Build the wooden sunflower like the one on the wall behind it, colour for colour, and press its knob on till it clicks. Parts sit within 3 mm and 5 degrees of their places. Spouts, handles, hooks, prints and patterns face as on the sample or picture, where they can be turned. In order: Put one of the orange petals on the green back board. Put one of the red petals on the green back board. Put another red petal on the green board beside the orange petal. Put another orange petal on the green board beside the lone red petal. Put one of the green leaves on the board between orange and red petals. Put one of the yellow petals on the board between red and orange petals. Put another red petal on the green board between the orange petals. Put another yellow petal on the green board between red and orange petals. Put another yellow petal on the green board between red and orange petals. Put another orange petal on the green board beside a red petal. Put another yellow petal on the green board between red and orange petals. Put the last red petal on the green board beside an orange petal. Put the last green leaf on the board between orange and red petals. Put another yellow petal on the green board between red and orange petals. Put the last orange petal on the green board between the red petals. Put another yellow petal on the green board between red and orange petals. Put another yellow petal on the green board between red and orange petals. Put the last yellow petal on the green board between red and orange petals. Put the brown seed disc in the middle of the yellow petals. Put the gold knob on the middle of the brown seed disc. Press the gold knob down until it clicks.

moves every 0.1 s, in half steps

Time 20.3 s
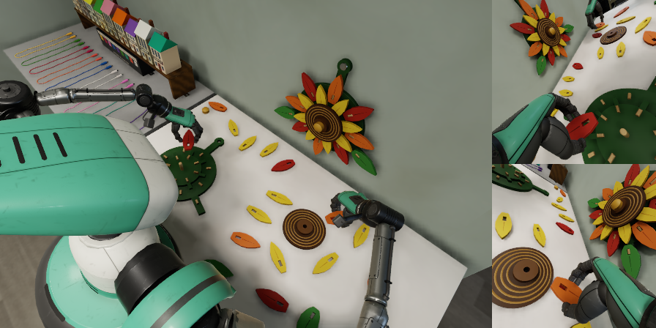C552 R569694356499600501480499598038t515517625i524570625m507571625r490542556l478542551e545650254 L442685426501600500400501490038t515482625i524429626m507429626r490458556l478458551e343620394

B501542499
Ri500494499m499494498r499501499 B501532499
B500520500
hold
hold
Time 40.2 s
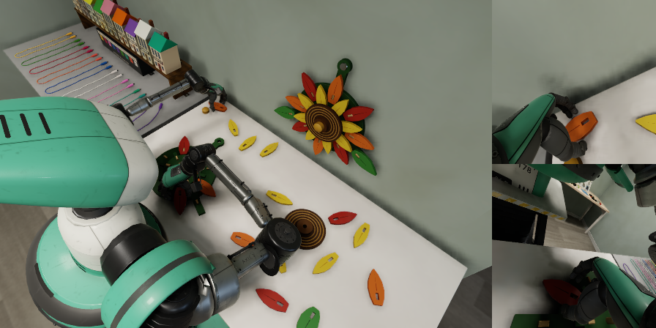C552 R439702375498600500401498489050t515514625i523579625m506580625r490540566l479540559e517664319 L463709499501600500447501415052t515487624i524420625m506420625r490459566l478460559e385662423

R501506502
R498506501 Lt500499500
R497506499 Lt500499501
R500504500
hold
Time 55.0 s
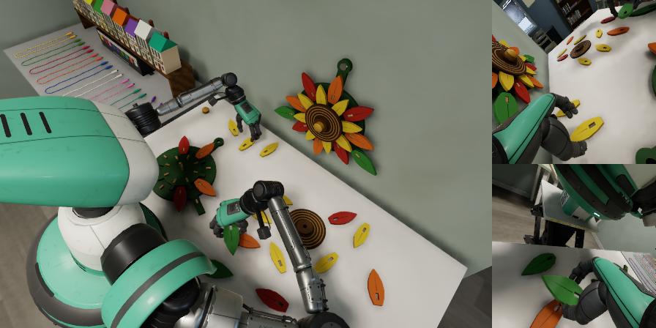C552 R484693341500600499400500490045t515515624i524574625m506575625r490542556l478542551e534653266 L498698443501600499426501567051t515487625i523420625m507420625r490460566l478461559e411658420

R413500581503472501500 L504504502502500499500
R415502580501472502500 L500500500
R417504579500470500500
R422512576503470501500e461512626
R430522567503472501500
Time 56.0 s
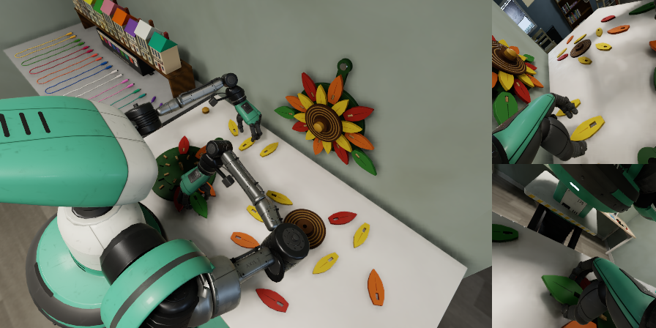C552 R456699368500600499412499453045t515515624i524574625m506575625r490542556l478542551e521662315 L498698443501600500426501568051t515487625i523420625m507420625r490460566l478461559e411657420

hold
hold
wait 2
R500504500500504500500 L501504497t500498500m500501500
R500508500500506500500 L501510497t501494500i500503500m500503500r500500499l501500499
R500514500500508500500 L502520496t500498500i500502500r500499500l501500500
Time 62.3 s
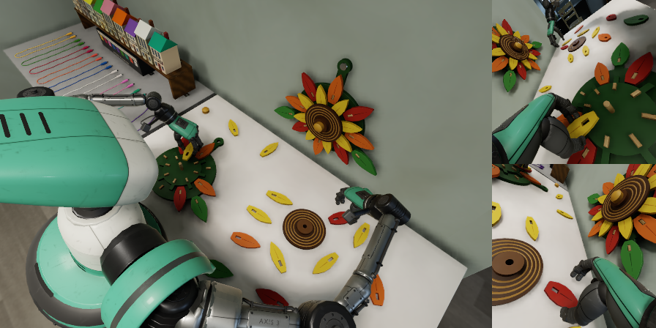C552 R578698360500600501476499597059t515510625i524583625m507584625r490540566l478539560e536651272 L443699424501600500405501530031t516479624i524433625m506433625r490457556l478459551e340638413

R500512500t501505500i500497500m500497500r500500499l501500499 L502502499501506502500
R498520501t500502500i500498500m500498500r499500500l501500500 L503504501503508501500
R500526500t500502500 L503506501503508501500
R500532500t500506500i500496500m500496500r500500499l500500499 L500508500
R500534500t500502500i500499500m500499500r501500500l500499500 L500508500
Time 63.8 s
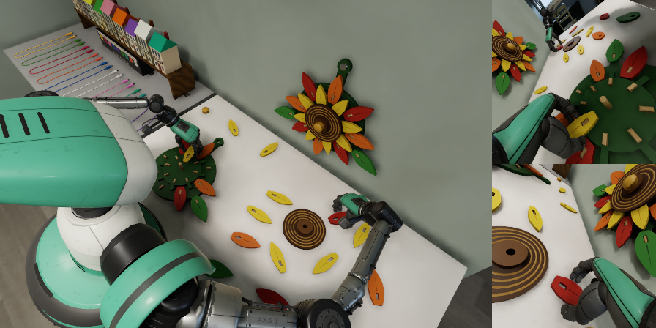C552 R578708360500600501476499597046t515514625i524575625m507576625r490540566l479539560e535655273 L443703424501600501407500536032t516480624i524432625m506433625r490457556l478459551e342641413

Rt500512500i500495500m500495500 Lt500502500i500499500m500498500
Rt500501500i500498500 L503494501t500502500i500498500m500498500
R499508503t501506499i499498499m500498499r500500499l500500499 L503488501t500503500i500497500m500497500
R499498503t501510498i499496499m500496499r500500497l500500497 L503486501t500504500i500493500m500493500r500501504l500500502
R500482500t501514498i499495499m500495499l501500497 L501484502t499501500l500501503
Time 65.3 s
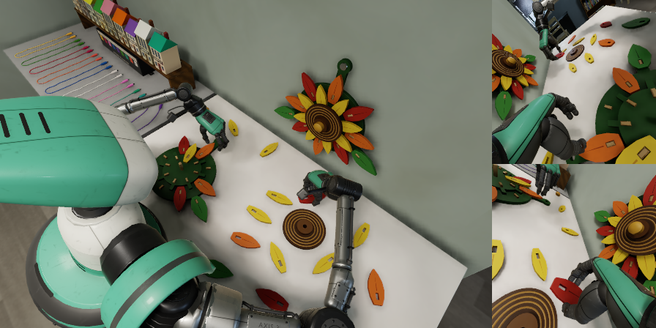C552 R549693373500600501481499598038t515517624i524570626m506570625r490541557l479541552e535651269 L468694427502600502414501550045t515483625i524424625m506423625r490459566l479461559e368661421

R403500541500504500500e503502521 L581500508502512499500
R403498541500504500500 L582500509501512497500
R403498541t501513498i499493498r500502499 L581500510502512496500
R402498542501504502500 L581498510503512498500
R402498542 L581498510503512498500e589484496
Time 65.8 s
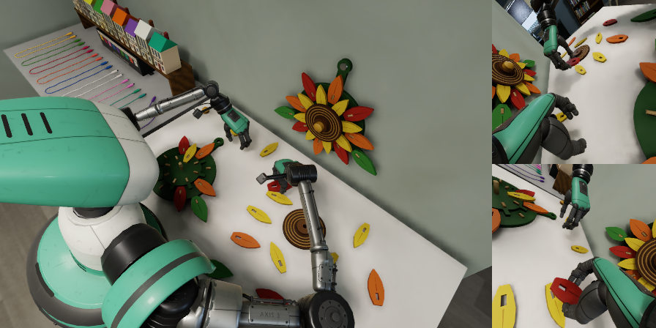C552 R523693384500600501484499599038t515517624i524569625m506570625r490543556l478542551e536652277 L490694430504600502420501560045t515483625i524424625m506423625r490459566l479461559e393664422

R403500541500504500500 L582498512502512496500
R403500541500504500500 L582500512502512496500
R403500541500504500500 L581504510502512499500
R410502537500504500500e487510564 L576508511502512499500
R420506533500504500500e485508558 L567512511502512496500
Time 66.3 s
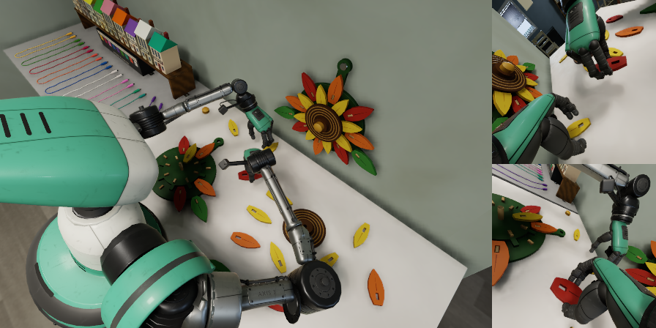C552 R499693395500600500488500599038t515517624i524569625m506570625r490543556l478542551e533656292 L511695432505600502427502569045t515483625i524424625m506423625r490459566l479461559e418657417

R440508524502504499500 L549514508502510496500
R459506517 L534512506502508496500
R477504509501502502500 L518510503
hold
L501500502
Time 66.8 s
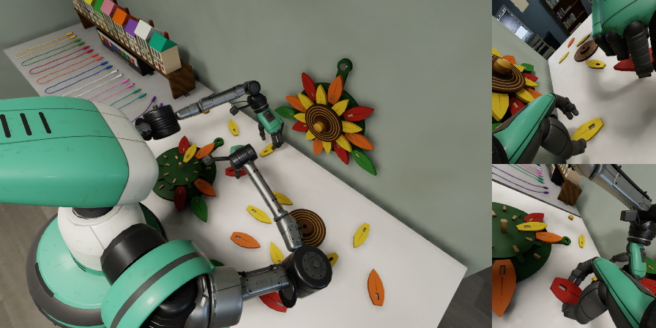C552 R489695399499600501490499600038t515517624i524569625m506570625r490543556l478542551e531658299 L519698433507600503432503573045t515483625i524424625m506423625r490459566l479461559e430652411

hold
hold
hold
hold
L500510500
L502522499501502502500
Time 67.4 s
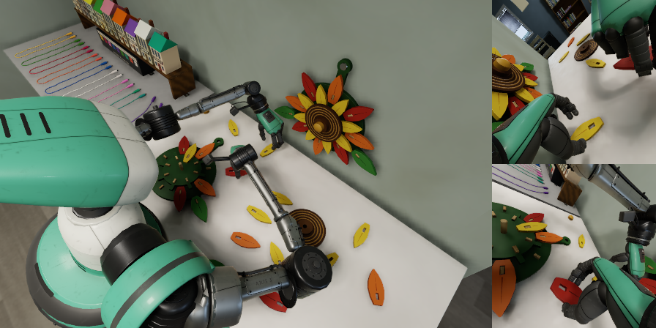C552 R489695399499600501490499599038t515517624i524569625m506570625r490543556l478542551e531658299 L519699433507600503432503573045t515483625i524424625m506423625r490459566l479461559e430652411

L503536498
L503540498
L500538500502500499500
R497500499499500498500 L498528501
L498518501
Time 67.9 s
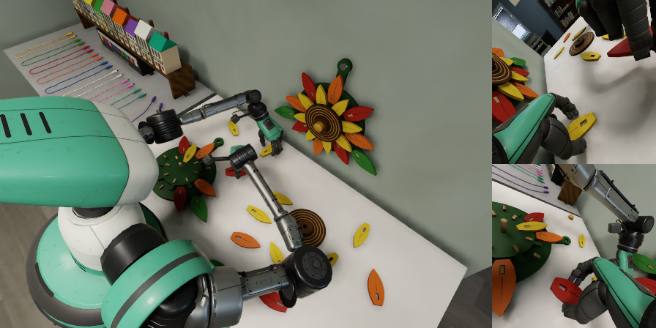C552 R489695399500600500490500599038t515517624i524569625m506570625r490543556l478542551e531658299 L520708433507600504432502574045t515484624i524424625m506423625r490459566l479461559e432654409

R498498501
L500506500
Lt500499500
hold
Li500499500
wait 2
L500508500t500494500i500505500m500506500
Lt500488500i500511500m500511500
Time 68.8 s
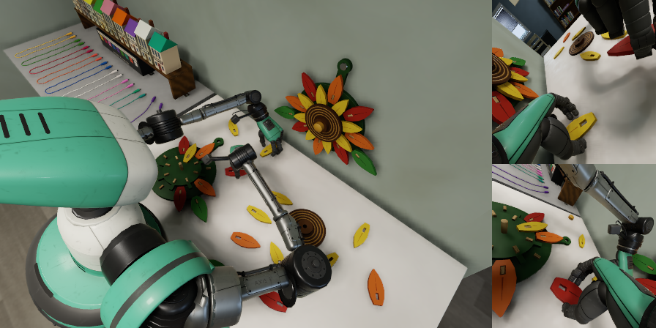C552 R489695399500600500490500599038t515517624i524569625m506570625r490543556l478542551e531657300 L520708433507600504432502574042t515483625i524425625m506427625r490459566l479461559e433654408

Li500512500m500512500
Lt500488500i500511500m500505500
Lt500497499i499500500m500502499
L498508501t501493498i499501499m500503498
R497500502 L498498501t501488497i499503499m500506498r500500497l500500498
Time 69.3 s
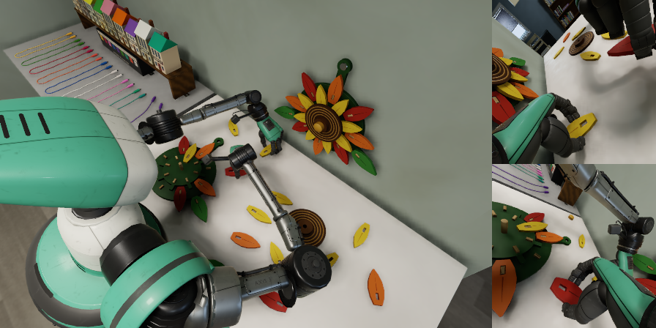C552 R489695399500600500490500600038t515517624i524569625m506570625r490543556l478542551e531657300 L520708433507600504432502574032t515479625i524432625m507431626r490459566l479461559e433654408

R490502506 L499484498t502486497i499505499m499507498
R470502513500502500500 L496460498498502501500r500500497l501500497
R454504520 L489444493498504501500t501487497i499506498r500500497
R439504527 L466444478497508502500l501499498
R434504530 L442458460497512502500r500500497l500500498e422530541
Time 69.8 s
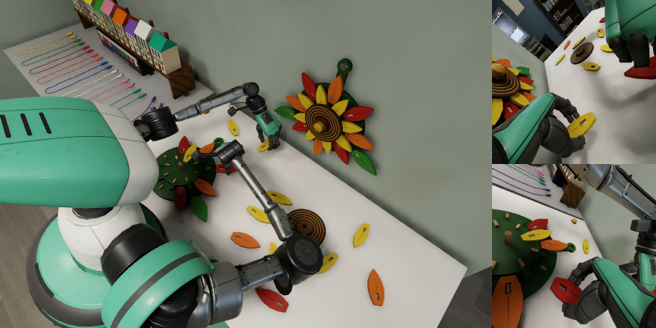C552 R479696404500600500491500600038t515517624i524569625m506570625r490543556l478542551e527659307 L515698430506600502435502576031t515478624i523432625m506432626r490459561l479460555e427655412

R434506530499502498500 L419476450498514504500
R439508527 L408488447496514505500t500487498r500500497l500500498
R453510519502502499500e476502535 L416496459496516505500
R468512512502502499500 L433498477496516505500
R485508506 L457500498498516504500t500487497r499499498l500499498
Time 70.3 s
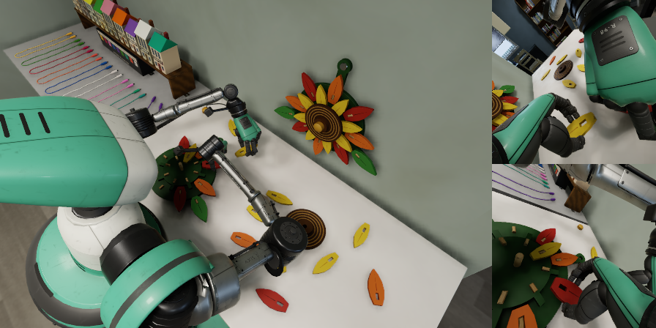C552 R466699409501600500493500600038t515517624i524569625m506570625r490543556l478542551e521660318 L495695421503600501446501584031t515478625i523432625m506432626r491459558l479460553e406663420

R495504503 L474500515498514504500
L490500522498514504500
L498500520498512504500r500498499l500499499
L501500513
hold
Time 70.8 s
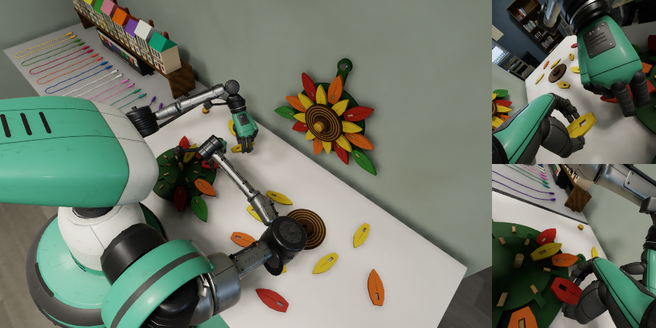C552 R466699410501600500493500600038t515517624i524569625m506570625r490543556l478542551e520661318 L493695426501600499454501589031t514478624i523432625m506432626r490457556l478458551e408661420

L501498502500502500500
hold
L500500500500500500500
L499500498
hold
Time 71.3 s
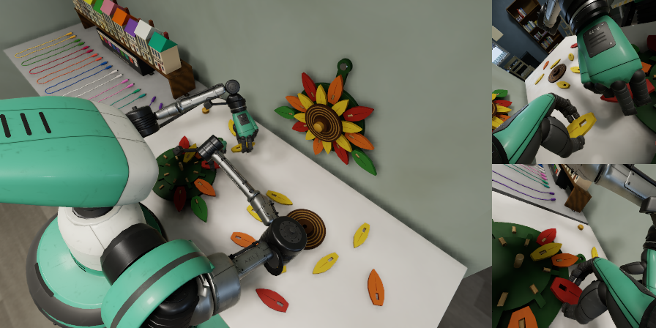C552 R466699410501600500493500600038t515517624i524569625m506570625r490543556l478542551e520661318 L493695426501600499454501589031t514478624i523432625m506432626r490457556l478458551e409660420

hold
hold
R497504499
R497508499
R497514499502502499500
R500518500
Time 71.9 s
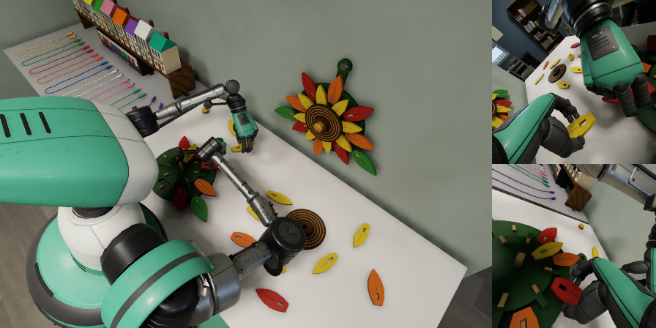C552 R466701410501600501493499600038t515517624i524569625m506570625r490543556l478542551e520661318 L493695426501600499454501589031t514478624i523432625m506432626r490457556l478458551e409660420

R500518500
R500514500
R500510500
R500508500
R499506498
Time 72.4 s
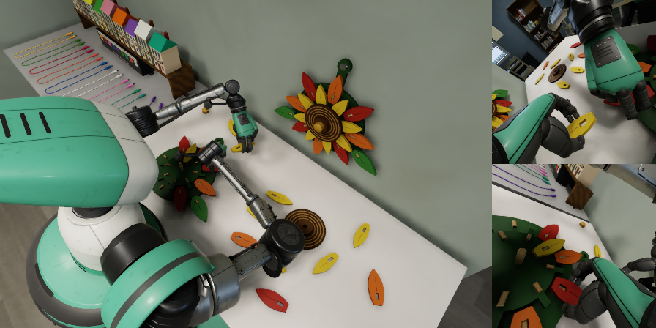C552 R466704410501600501494499600038t514517624i524569625m506570625r490543556l478542551e519663318 L493695426501600499454501589031t514478624i523432625m506432626r490457556l478458551e409660420

hold
hold
R500500500
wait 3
R499502498t501507500i499497500m500496499
R499504498t499500500i500499500m500499500
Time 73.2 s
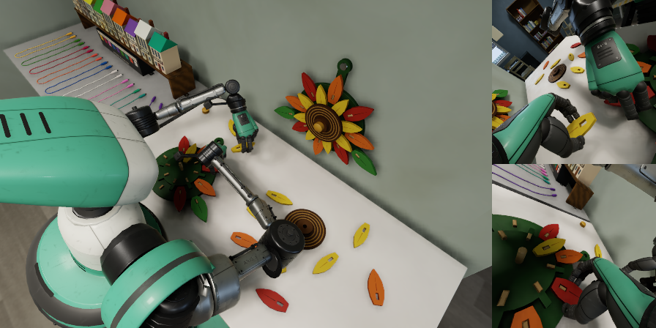C552 R466705410502600501494499600039t514516625i524570626m506570625r490543556l478542551e519663317 L493695426501600499454501589031t514478624i523432625m506432626r490457556l478458551e409660420

R500504500t500499500i500501500m500501500 Lt500487497i500505499m500508497
R500500500t500499500i500502500m500502500
R500490500t500498500i500503500m500503500 L500498500
R500476500t500497500i500503500m500503500 L500496500
R502462499t500496500i500508500m500508500r500498504l500498502 L500492500501500497500
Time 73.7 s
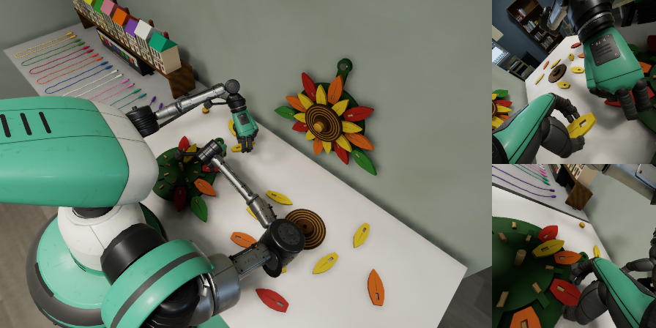C552 R466702410501600501494499600046t514513625i524573626m506574626r490543556l478542551e519663318 L493695426501600499454501589031t514478624i524433625m506432626r490457556l478458551e409660420

R506456494500502500500t501499500l501497503 L499492498
R518462480501508502500t501501500r500498507l501498505 L497494499501500497500
R532474465501514502500l500500504 L498498501501500497500
R550488447498516501500l500500503e535492449 L500498500502500496500
R559494435498516501500t500501500r500500502e539492433 L499498498
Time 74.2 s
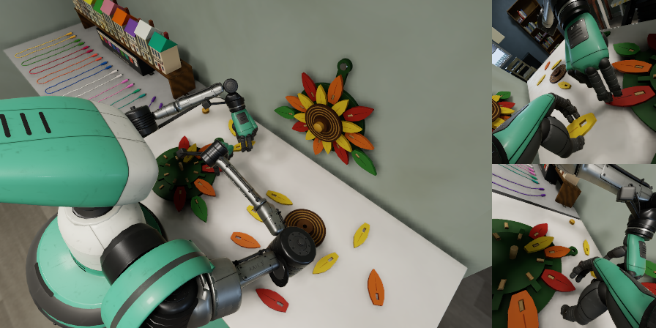C552 R474695401501600501503499600052t515513625i524579626m506580626r490541563l478539557e524660312 L493694426504600501454501589031t514478624i524433625m506432626r490457556l478458551e407661420

R565498429498516501500r500500502l500500502e539494421 L492498498501500497500
R567500428500516500500r500500502e535494414 L484500496501500497500
R567500428500514500500l501500502 L461500488501500497500
R565498429498514501500l501500501 L439500480501500497500
R558500433498516501500 L420500475501500497500
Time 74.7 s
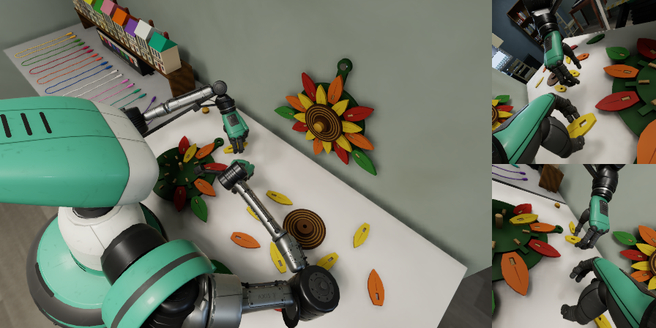C552 R491695383500600501517499599051t515513625i524580626m506580626r490541566l479539559e533659289 L484694423507600502454502589031t514478624i524433625m506432626r490457556l478458551e398663421

R553498441497516499500 L409500472501500497500
R541500455498514501500 L406500470499500498500e393498500
R528500469500512500500 L407502469499500498500
R516500484 L412510473499500498500
L421518477499502498500
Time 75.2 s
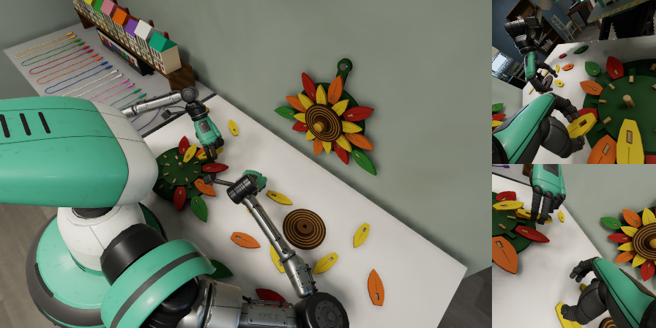C552 R499695374500600502527499596051t515513625i524580626m506580626r490541566l479539559e534656275 L460695416509600503454502589031t514478624i524433625m506432626r490457556l478458551e371663421

L440520482499502498500
L461518488501500497500
L478510494
L490504499
hold
